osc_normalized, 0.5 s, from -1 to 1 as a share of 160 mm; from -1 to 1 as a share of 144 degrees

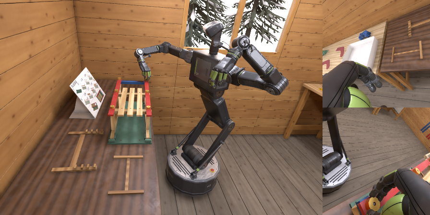R 348 -405 218, -1 -1 -100, -14 99 0, 19, tips 15 30 124, 24 64 125, 6 65 125, -9 40 58, -21 41 52. L 363 400 481, 1 1 -100, -99 -17 -1, 33, tips 16 -23 124, 24 -71 126, 7 -71 125, -10 -40 66, -21 -39 60. Base. Camera 1077 1041 831, -47 -74 -48, -87 50 7

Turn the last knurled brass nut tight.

[-0.005, 0.008, 0.000, 0.000, -0.001, -0.390, 0.90, 0.001, 0.013, -0.004, -0.002, -0.006, 0.000, 0.000, 0.000, 0.000, -0.007, 0.013, -0.009, -0.001, 0.004, -0.008, -0.006, 0.001, 0.001, 0.000, 0.000, 0.000, 0.32, 0.000, 0.000, 0.000, 0.000, 0.000, 0.000, 0.000, 0.000, 0.000, 0.000, 0.000, 0.000, 0.000, 0.000, 0.000, 0.000, 0.000, 0.000]
